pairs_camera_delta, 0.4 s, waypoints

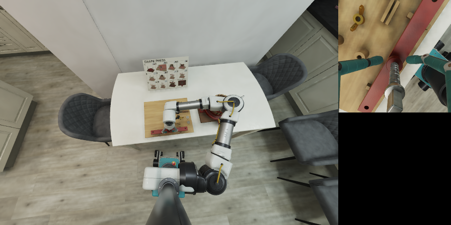R 2 145 961, 0 39 92, 12 91 -39, 50, tips 0 -31 199, 27 16 199, -27 16 199. Base. Camera 1774, 0 -39 -92

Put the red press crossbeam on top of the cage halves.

position x=+0 y=+7 z=+17 rotation rx=+0.5 ry=+0.1 rz=+0.4 thumb thumb_x=+0 thumb_y=+0 thumb_z=+0 index index_x=+0 index_y=+0 index_z=+0 middle middle_x=+0 middle_y=+0 middle_z=+0 | base forward=+0 left=+0 turn_left=+0.0
